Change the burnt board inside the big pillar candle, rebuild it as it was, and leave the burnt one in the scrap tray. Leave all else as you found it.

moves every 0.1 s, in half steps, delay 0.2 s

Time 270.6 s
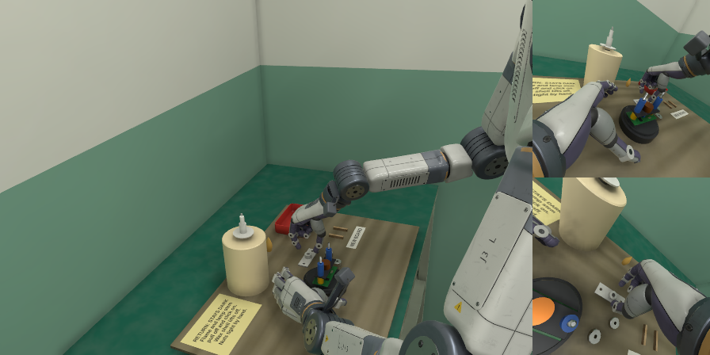C525 R517664492500600500409500541018t515523624i515570625m506543574r490540566l479539560e621606493 L517662451536550579584520449096t515524616i521382616m505381618r488381614l472385594e546601337

hold
hold
R500510500500504500500t500505500i500496500
R501518497500506500500
R501522497t500505500
R500516500500502500500t500504500i500496500
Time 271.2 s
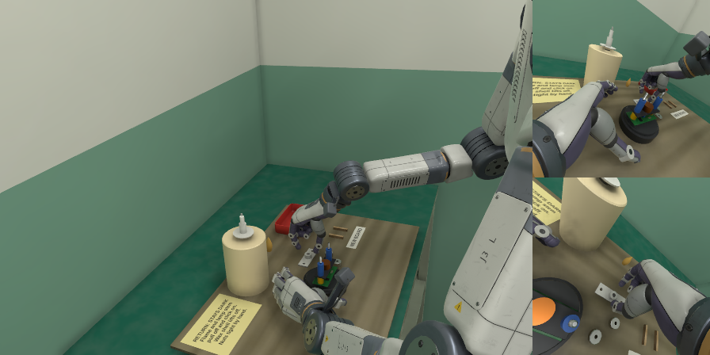C525 R517665492500600500409500542016t515525624i515569625m506543574r490540566l479539560e621607492 L517662451536550579584520449096t515524616i521382616m505381618r488381614l472385594e546601337

R500510500t500504500i500496500
Rt500504500i500496500
Rt500504500i500496500
Rt500504500i500496500
Rt500501500i500499500
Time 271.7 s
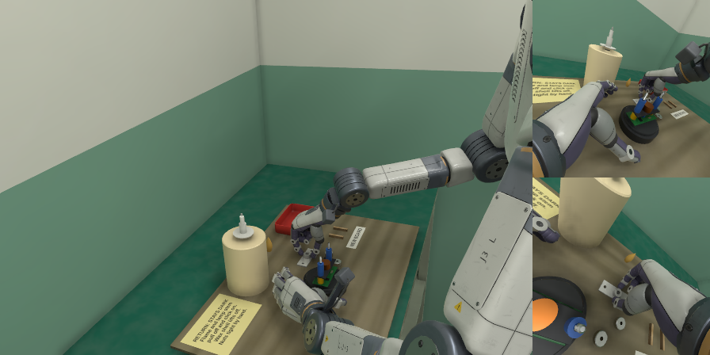C525 R517668492500600500410500543007t515532624i515564625m506543574r490540566l479539560e621607491 L517662451536550579584520449096t515524616i521382616m505381618r488381614l472385594e546601337

Rt501505498i501495498m500501499l500500499
Rt501509497i502491497m500500497r500500497l500500497
Rt501511497i502489497
Ri501490497m500500497r500500497
R500492500t500506498i500494498m500500497r500500497l501501498
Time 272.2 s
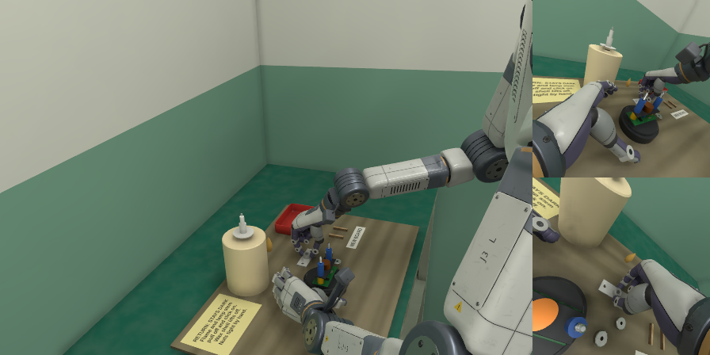C525 R517668492500600500410500543004t515534624i516561625m506543572r490540564l479540557e621607491 L517662451536550579584520449096t515524616i521382616m505381618r488381614l472385594e546601337

R500480500t500504499i500496499m500500497l501501498
R501458497m500500497r500500497l500501498
R501432494m500500497r500501498l500500498e503494519
R505414482t501506499l500500498
R510404465500498500500i501494498m500501498
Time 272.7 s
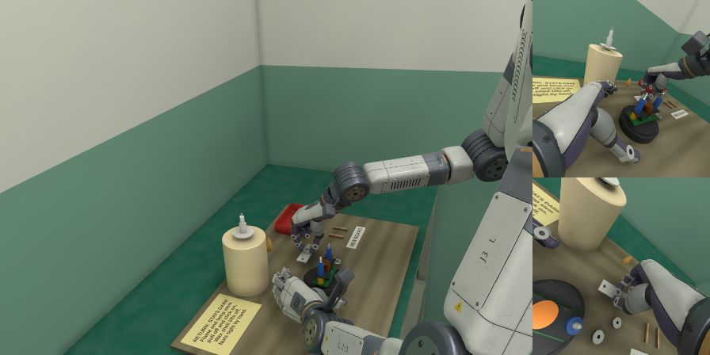C525 R517661491499600500410499543004t515533624i515562625m506544568r490540560l479541554e622607492 L517662451536550579584520449096t515524616i521382616m505381618r488381614l472385594e546601337

R517414439t500508498i501493498r500501499
R522430416t500509497i501492498m500501498r500501498l500501499
R526454404499498498500t500510497i501491498m500500498l500501498
R527472406t501511497i502489497m500500498r500501498
R522488424t501511496i502487496m500500498
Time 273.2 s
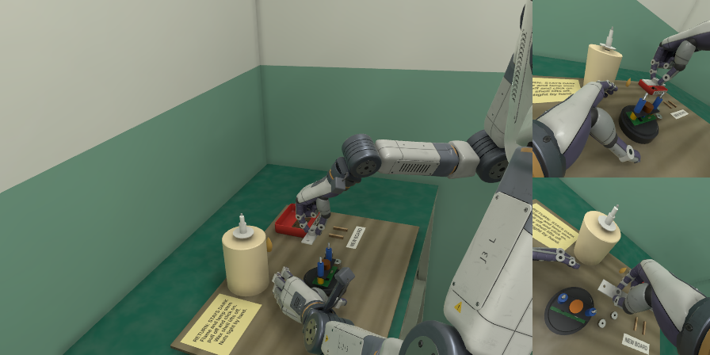C525 R521642476499600500409499542004t515535624i515562625m507545565r490541558l478541552e623608489 L517662451536550579584520449096t515524616i521382616m505381618r488381614l472385594e546601337

R516496444500498500500t501508497i501492497
R508500468t501504499i501495499
R503500486m500500501r499500501l500500501
Rm500500502
Rl501499502
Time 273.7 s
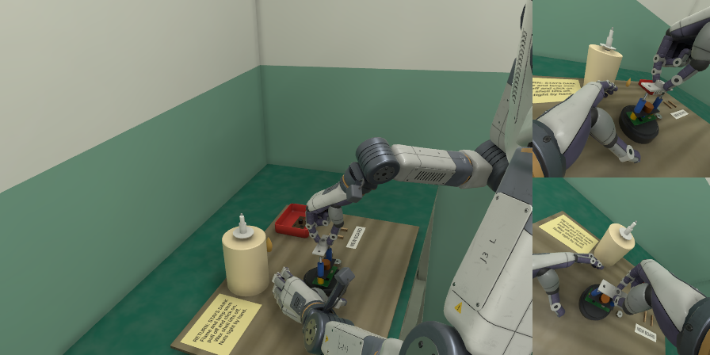C525 R525640463499600500409499541005t515534624i516562626m507545563r490542557l478542551e624610482 L517662451536550579584520449096t515524616i521382616m505381618r488381614l472385594e546601337

hold
hold
hold
Ri500495498m500499501r500500501
hold
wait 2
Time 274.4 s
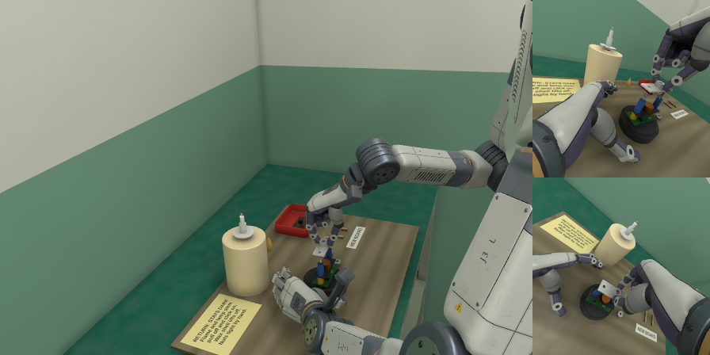C525 R525640463499600500409499541004t515533624i515561625m507544565r490542559l479541553e624610482 L517662451536550579584520449096t515524616i521382616m505381618r488381614l472385594e546601337

R504506502503502505500
R508512502505504508500
R507516500
R503512501e508498504
R500514500e502498506
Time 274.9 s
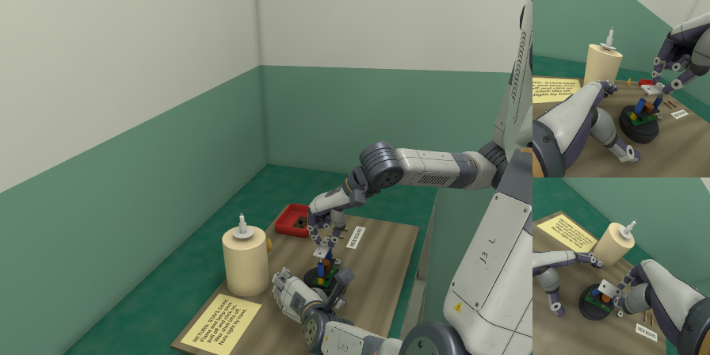C525 R525642464496600502410495543004t515533624i515561625m507544566r490542559l479541553e627610482 L517662451536550579584520449096t515524616i521382616m505381618r488381614l472385594e546601337

R500514500
hold
hold
R500500500
hold
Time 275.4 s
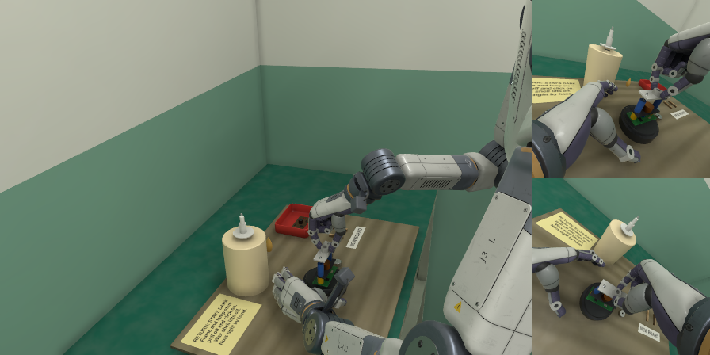C525 R526644464496600503410495543004t515533624i515561625m507544566r490542559l479541553e627610482 L517662451536550579584520449096t515524616i521382616m505381618r488381614l472385594e546601337

hold
R500508500
R500516500
R502516499
hold
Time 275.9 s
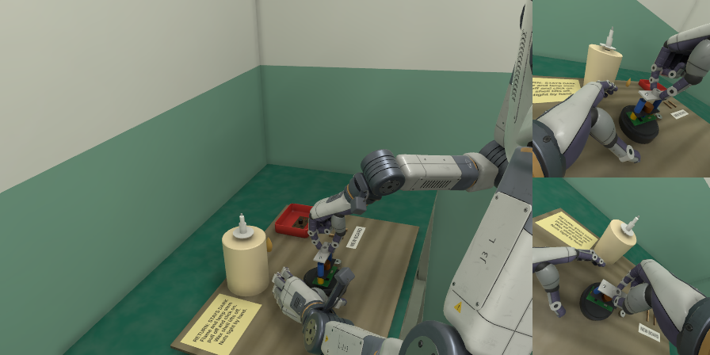C525 R526646464496600503410495543004t515533624i515561625m507544566r490542559l479541553e627610482 L517662451536550579584520449096t515524616i521382616m505381618r488381614l472385594e546601337

hold
hold
R498500501t500503499i500498499
R498502501t499500500i500499500
Rt500498500i500502500
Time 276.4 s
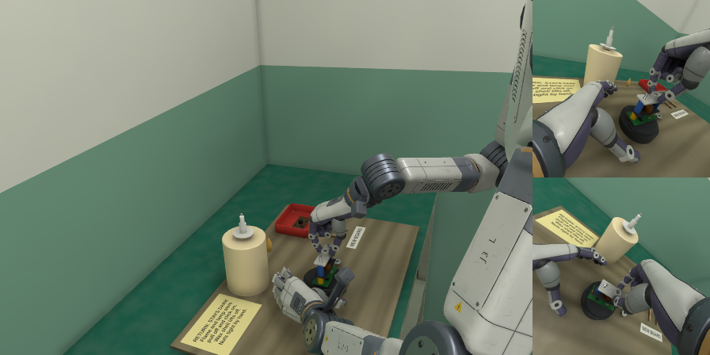C525 R526647464496600503410495543004t515533624i515562625m507544566r490542559l479541553e627610482 L517662451536550579584520449096t515524616i521382616m505381618r488381614l472385594e546601337

Rt500496500i500504500
Rt501489500i500509500m500500502r500500502l500500502
Rr500500503l500500503
Rt500494500i500505500m500500502r500501503l500500503
Rm500500506r500500502
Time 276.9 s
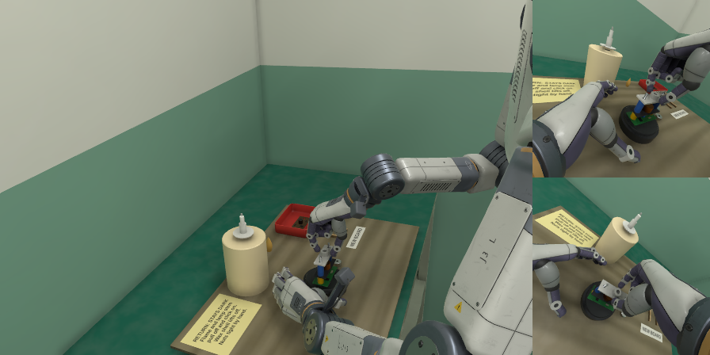C525 R525647464496600503410495543018t515524625i515570625m507544567r490542561l478540555e627610482 L517662451536550579584520449096t515524616i521382616m505381618r488381614l472385594e546601337

Rr500500502l500500502
R500490500m500500505 L505504508t500493505i500511507m499513507r500513507l500511508
R500470500r500500502 L515512523500502500500t500489507
R509468521500492500500 L529516541i500512507m500513506r500512506l500511507
R527488559500478500500r500499501l501499501 L539516556500502500500t501491504i500513504m500511502r500511502l500508505
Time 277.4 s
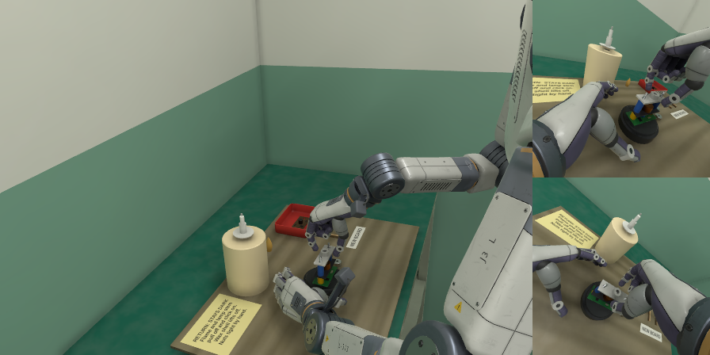C525 R525645464496600503410495543020t515523624i515571625m507543573r490542564l478540558e627610482 L518663453537550578583520448096t515519620i521389622m504390623r488390620l472393600e547602339

R540524586501466497500r500499501 L539512556t501493502i500507502m500504500r500506500
R540554591498462497500 L531506547i500503501m500505500r500504500
R529576570498460497500r500499501l500499501 L516504528t500498501i500502500r500501500
R519586543498460497500 L505502511t500493502i500504501
R508580519499460496500 Lt500481503i500509501m500504500r500502500l501504502
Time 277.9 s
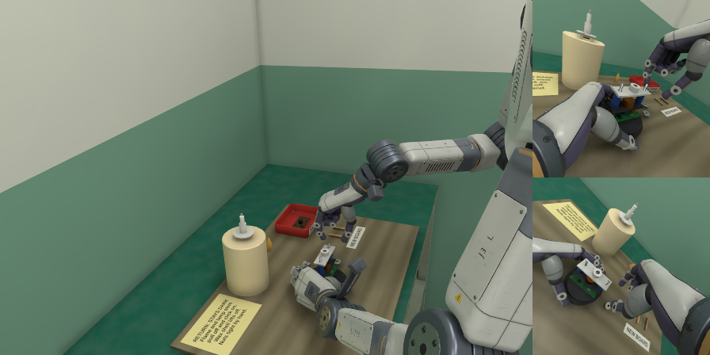C525 R533651480497600501402497518020t515523624i515571625m507544574r490541565l479539559e637602502 L526666464537550578583520448094t515509624i521399626m504400625r487399621l472401605e551606348

R504562509499462496500 Lt500468503i500513502m500507501r500504501
R501538504499470498500 Lt500467502i500513501m500509500r500505501
Lt500472501
Lt499476501i500503500m500511500l500502501
R499500498500498500500 Lt498481501i500498500m500510501r501507501
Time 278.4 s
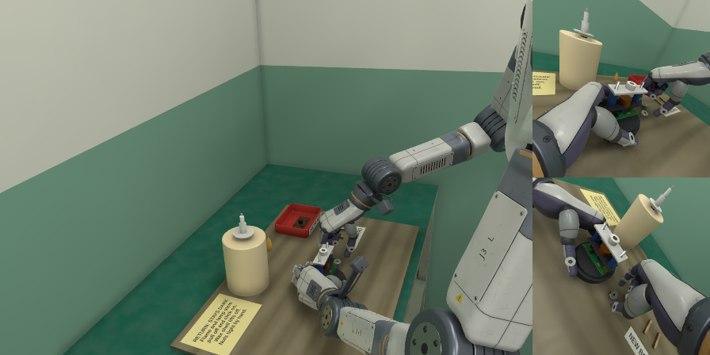C525 R534665483499600500400499491020t515523624i515571625m507544574r490540566l478539560e635597511 L526666464537550578583520448079t517502626i520416627m504399625r487396621l473404606e551606348

Lt497486501i500495500m500507501r501504501
Lt497490501i500493500m500506501
Lt498491501i500494499r501505501l500501500
hold
Lt499486502i500501500m499507501
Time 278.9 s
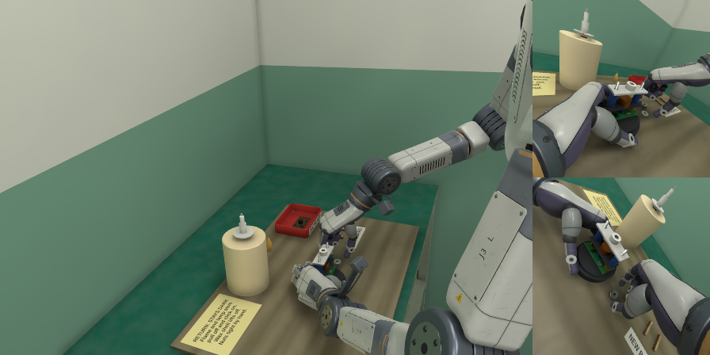C525 R534665483499600500400499490020t515523624i515571625m507544574r490540566l478539560e635597511 L526666464537550578583520448084t516503625i521410627m505400625r487396621l472404607e551606348

Li500501500m499506500l500499500
Lt499487502i500500501m499505500
Li500499500
Lt499486501i500501500l500501500
R498506501t500505500i500496500 Lt499479501i500505500m500508500r501506501
R497516499 Lt499478501
R497522499t500505500 Lt499481502i500502500l500499500
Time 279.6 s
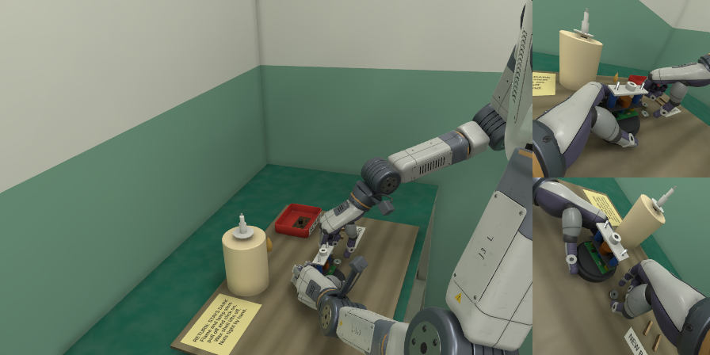C525 R534665483499600500400499490020t515523624i515571625m507544574r490540566l478539560e635597511 L526666464537550578583520448083t516503625i520410627m504400625r487397621l472405607e551606348

R500520500t500505500i500496500 Lt498487502i500497500m499505501r501504501
R500514500t500504500i500496500 Lt498492501i500494499m499504500r501503501
Rt500504500i500496500 Lt498495501l501501500
Rt500504500i500496500 Lt498490501i500498499m499506500r501505501
Rt500505500i500496500 Lt498488502i500501501
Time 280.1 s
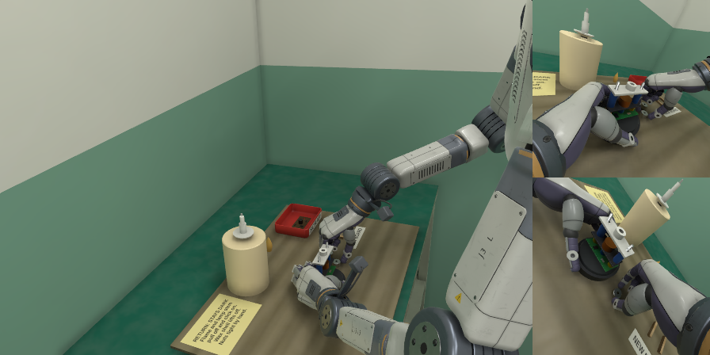C525 R534669483499600500400499490009t515530625i516565625m507544574r490540566l478539560e634598510 L526666464537550578583520448084t516503625i520409627m504399625r487396621l472404607e551606348

Rt500503499i500498499 Li500501501r501504501l500499500
Rt501508498i501493498m500500499r500500499l501501499 Lt498490501i500499500
Rt501513496i502488496m500500497r500500497l501501497 Lt498486502i500501500
R498498501t501514495i502486496e497496507 Lt498478501i500506500m500508500r501505501l501500500
R498488501t501515495m500500497r500500497l501500497 Lm500509501l501501500
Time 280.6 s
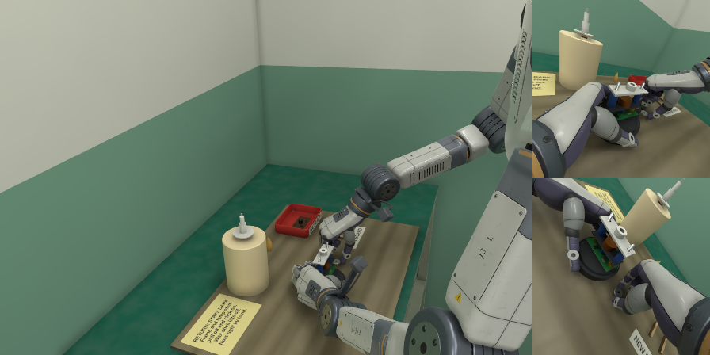C525 R534669483500600500400500490007t515532625i516563625m507544573r490540565l479539559e634598510 L526666464537550578583520448085t516504625i520408627m504400625r487397622l472405607e551606348

R498472501i502486496m500500497r500500497l501500498 Lt498480501i500504500
R501450497m500500497l501500498 Lt497485501i500499500m499507501l501500500
R498430494m500500497r500500497l500500498 Lt497489501i500496500m499506501r501503501l500501501
R493414486 Lt497493501i500494500
R487410477500498500500m500500497r500501497l500500498 Lt497494501r501504501l500499500
